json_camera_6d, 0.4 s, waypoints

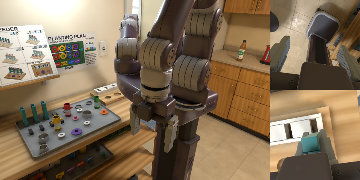R -102 -102 1495, -33 64 69, 74 -27 61, 19. L 43 125 498, -2 90 43, -79 -28 54, 94. Base. Camera 1538, 3 -91 -42
{"right": {"position": [-0.102, -0.102, 1.495], "rotation": [-0.583, -0.714, 0.387, 0.742, -0.273, 0.613], "gripper": 0.019}, "left": {"position": [0.043, 0.125, 0.498], "rotation": [-0.607, 0.325, -0.725, -0.794, -0.275, 0.542], "gripper": 0.094}, "base": [0.000, 0.000, 0.000]}

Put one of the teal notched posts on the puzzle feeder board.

{"right": {"position": [-0.117, -0.104, 1.508], "rotation": [-0.583, -0.716, 0.384, 0.739, -0.271, 0.617], "gripper": 0.000}, "left": {"position": [0.043, 0.125, 0.498], "rotation": [-0.607, 0.326, -0.724, -0.794, -0.275, 0.542], "gripper": 0.094}, "base": [0.000, 0.000, 0.000]}
